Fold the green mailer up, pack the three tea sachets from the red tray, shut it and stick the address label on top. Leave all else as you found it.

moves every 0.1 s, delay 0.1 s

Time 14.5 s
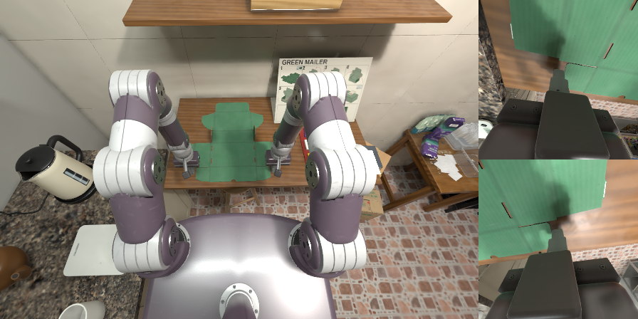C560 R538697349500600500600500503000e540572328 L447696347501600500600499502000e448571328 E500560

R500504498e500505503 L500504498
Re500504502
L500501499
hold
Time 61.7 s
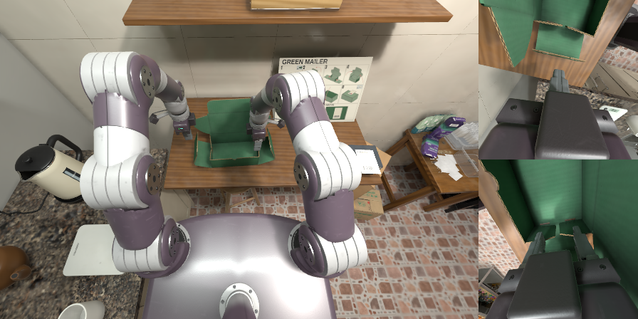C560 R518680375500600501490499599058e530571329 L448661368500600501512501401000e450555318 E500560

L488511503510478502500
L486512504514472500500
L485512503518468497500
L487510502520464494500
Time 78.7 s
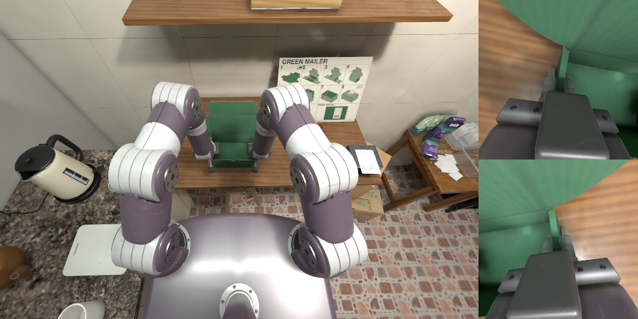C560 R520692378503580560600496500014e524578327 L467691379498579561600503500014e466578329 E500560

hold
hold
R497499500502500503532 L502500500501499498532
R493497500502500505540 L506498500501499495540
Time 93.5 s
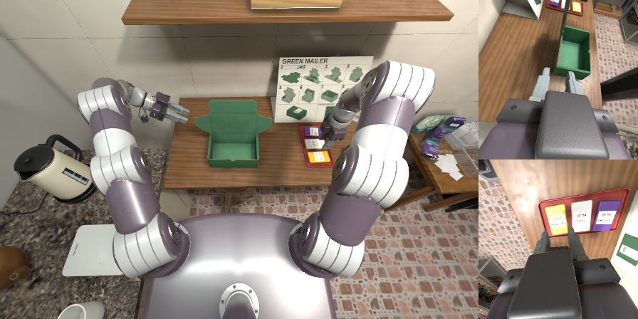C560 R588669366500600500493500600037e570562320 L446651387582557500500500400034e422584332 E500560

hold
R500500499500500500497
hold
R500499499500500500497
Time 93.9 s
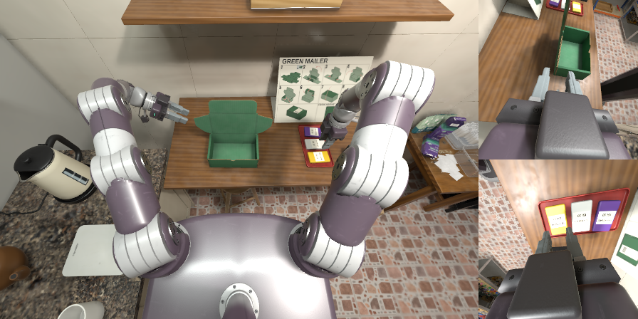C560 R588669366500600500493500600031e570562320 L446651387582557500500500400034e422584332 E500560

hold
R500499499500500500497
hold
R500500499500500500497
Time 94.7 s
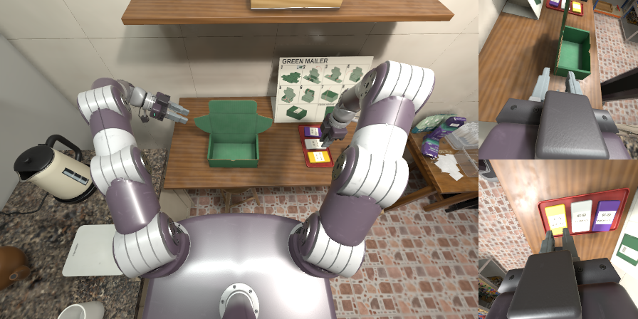C560 R588669366500600500493500600019e570562320 L446652387582557500500500400034e422584332 E500560

hold
R500499499500500500497
hold
R500499499500500500497
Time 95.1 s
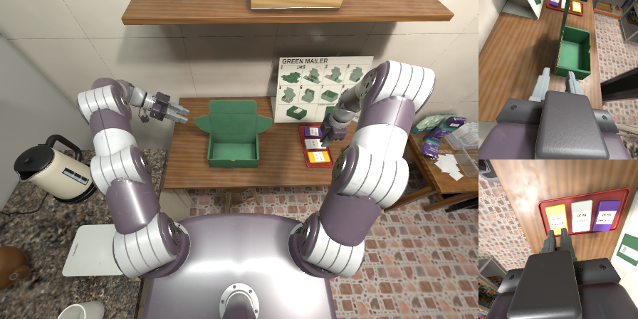C560 R588669366500600500493500600013e570562320 L446652387582557500500500400034e422584332 E500560

hold
R500499499500500500497
hold
R500500499500500500540
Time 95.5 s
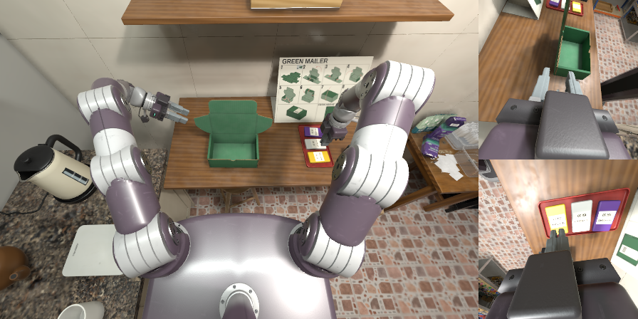C560 R588669366500600500493500600004e570562320 L446652387582557500500500400034e422584332 E500560

R502508499500500500540
R505519498500500500540
R506527497500499500540
R506528498501499500540
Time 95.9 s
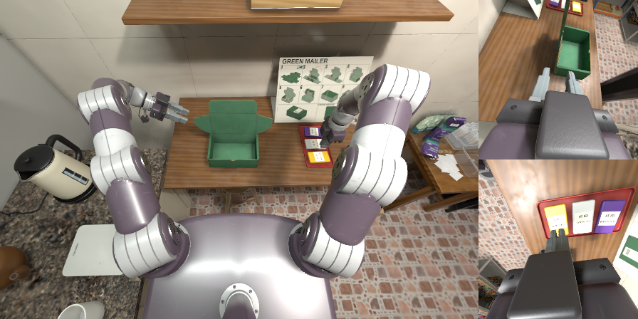C560 R590674366500600499493501600004e571565322 L446652387582557500500500400034e422584332 E500560

R506527498501500500540
R506527497500500500540
R504519498500500500522
R502508498
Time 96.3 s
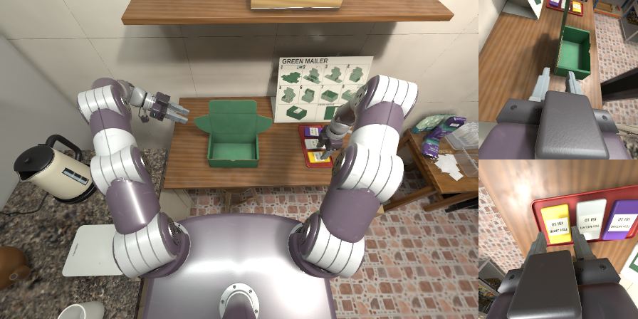C560 R592686365500600499492501600064e574573326 L446652387582557500500500400034e422584332 E500560

hold
hold
hold
hold
R499509500
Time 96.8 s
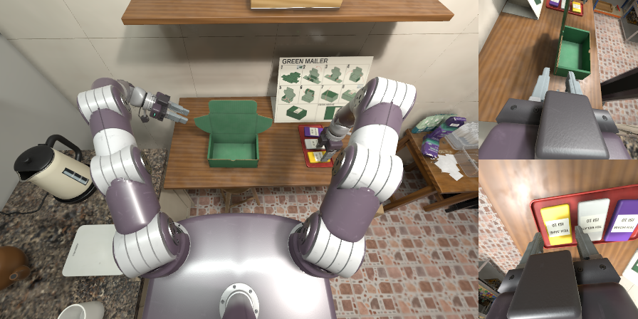C560 R592687365500600500492500600065e575575326 L446651387582557500500500400034e422584332 E500560

R499518500
R499520500
R499516499
R500509498
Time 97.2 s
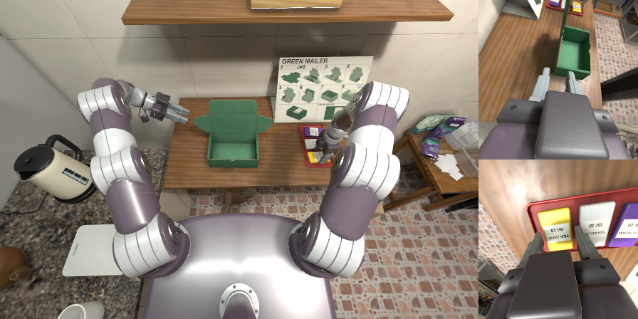C560 R592693365500600499492501600064e575579328 L446652387582557500500500400034e422584332 E500560

R499508497500501500497
hold
R500507497499500501497
hold
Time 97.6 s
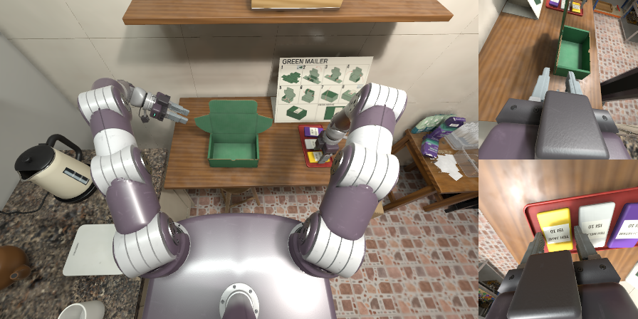C560 R592694366501600501493499600062e576580329 L446652387582557500500500400034e422585333 E500560

R500507497499500500497
hold
R500507497499500501497
hold
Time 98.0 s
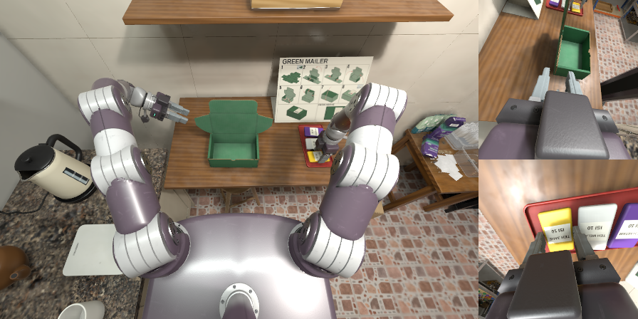C560 R593694366501600501493499600057e576580329 L446652387582557500500500400034e422585333 E500560

R500507498499500500497
hold
R500507498499500501497
hold
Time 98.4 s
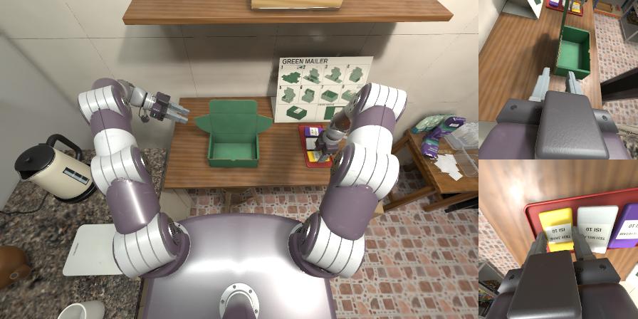C560 R593694366501600501493499600052e576580329 L446652387582557500500500400034e422585333 E500560

R500507498499500500497
hold
R500507497499500500497
hold
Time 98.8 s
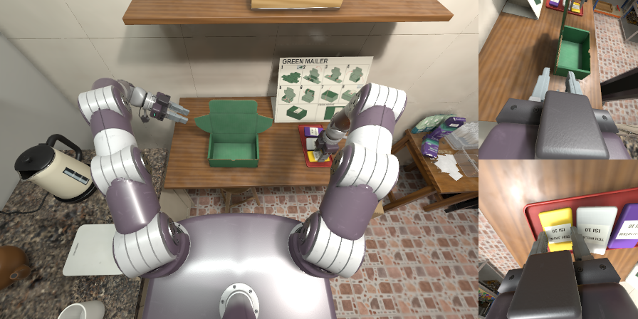C560 R592694366500600501493499600048e576580329 L446652387582557500500500400034e422585333 E500560

hold
hold
hold
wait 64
R500504497499500500505
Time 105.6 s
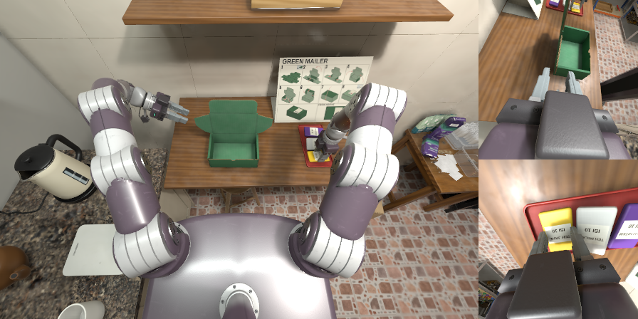C560 R592694366500600501492499600047e576580329 L446651387582557500500500400034e422585333 E500560

R500501497499500500511
R500500497
R500499497499500500504
R500497496
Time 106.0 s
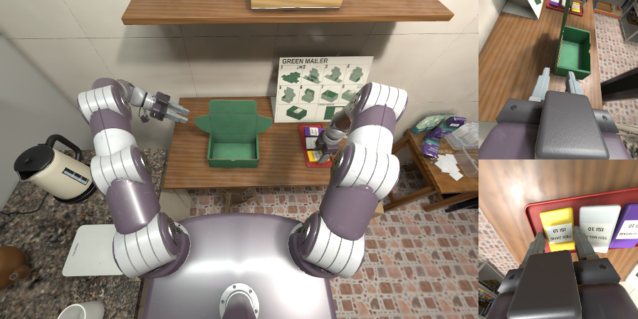C560 R592694366500600500492500600062e575579328 L446651387582557500500500400034e422585332 E500560

R500496496
hold
hold
hold
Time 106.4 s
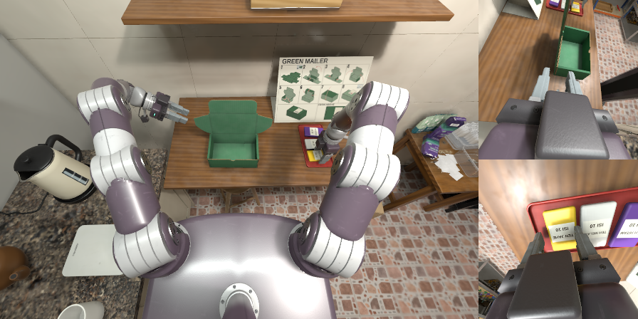C560 R592693365500600500493500600062e575578328 L446651387582557500500500400034e422584332 E500560

R500499501500501500470
R499499504
R499500504
R500501502
R500503500
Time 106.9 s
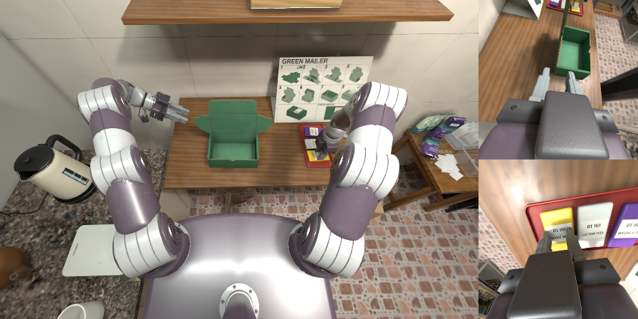C560 R592693366500600500493500600032e575579328 L446651387582557500500500400034e422584332 E500560

R500504499
R500503497
R500503495
R500502493
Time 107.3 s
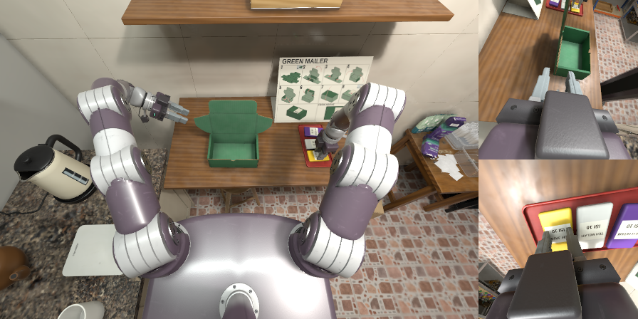C560 R592694367500600500493500600032e575580329 L446651387582557500500500400034e422584332 E500560

R500502492
R500499495
R500496497499500500529
hold
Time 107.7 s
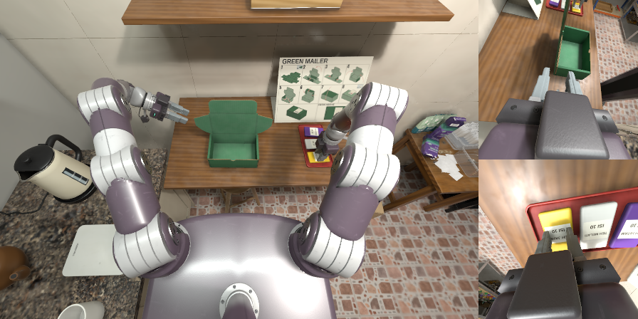C560 R592694365500600500493500600032e575579328 L446652387582557500500500400034e422584332 E500560

R500497499
hold
hold
hold
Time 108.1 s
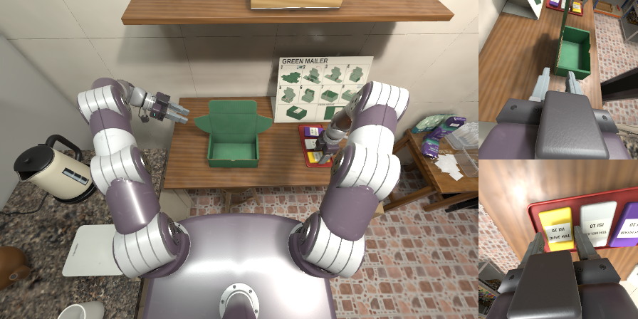C560 R592693365500600500493501600061e575578328 L446651387582557500500500400034e422584332 E500560

hold
hold
R500499498
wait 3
R500503499
R500506499
